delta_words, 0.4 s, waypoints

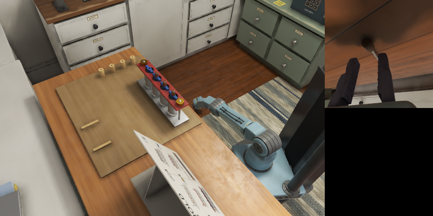R 242 1661 1399, -8 88 47, -99 0 -17, 30. Camera 1703, -1 76 65, 100 2 0

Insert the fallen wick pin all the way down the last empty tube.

R right 2 down 8 near 1 tipaway 0
